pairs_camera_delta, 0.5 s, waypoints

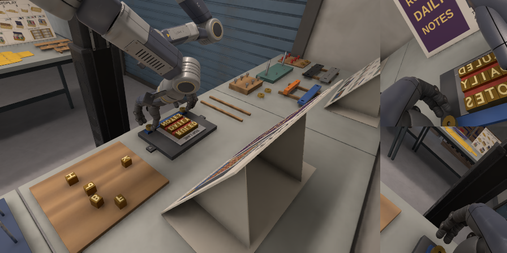R -134 -8 689, -13 77 63, -80 -46 40, 30, tips 16 25 124, 24 69 125, 7 69 125, -10 41 65, -22 39 59. L -28 -75 789, 2 83 56, -89 -24 38, 30, tips 15 -24 124, 24 -69 126, 6 -70 126, -10 -40 66, -21 -39 60. Base. Camera 1305, 5 -81 -59

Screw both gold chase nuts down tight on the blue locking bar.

R: position x=-1 y=+7 z=+5 rotation rx=+0.2 ry=-3.8 rz=-2.7 grip=+1 thumb thumb_x=+0 thumb_y=+0 thumb_z=+0 index index_x=+0 index_y=+0 index_z=+0 middle middle_x=+0 middle_y=+0 middle_z=+0 ring ring_x=+0 ring_y=+0 ring_z=+0 little little_x=+0 little_y=+0 little_z=-1 | L: position x=+0 y=+8 z=+5 rotation rx=+0.4 ry=-3.5 rz=-3.3 grip=+1 thumb thumb_x=+0 thumb_y=+0 thumb_z=+0 index index_x=+0 index_y=+1 index_z=-1 middle middle_x=+0 middle_y=+0 middle_z=+0 ring ring_x=+0 ring_y=+0 ring_z=+0 little little_x=+0 little_y=+0 little_z=+0 | base forward=+0 left=+0 turn_left=+0.0
